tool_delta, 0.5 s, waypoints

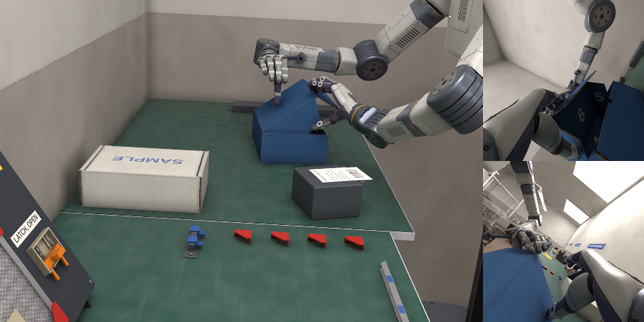R 117 348 1579, 5 70 -71, 5 -71 -70, 93, tips 15 -7 124, 21 100 126, 4 102 125, -13 101 122, -28 101 104. L 209 376 1517, -76 39 52, -3 78 -62, 93, tips 15 7 124, 22 -101 125, 4 -101 125, -13 -102 121, -27 -98 106. Camera 520, 2 33 94, 100 -5 0

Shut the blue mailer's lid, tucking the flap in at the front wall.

R503496503500500500501t500501500i500500500m500500500r500500500 L482482482499500500496t500500500i499505501m500500500r500500500l499497498
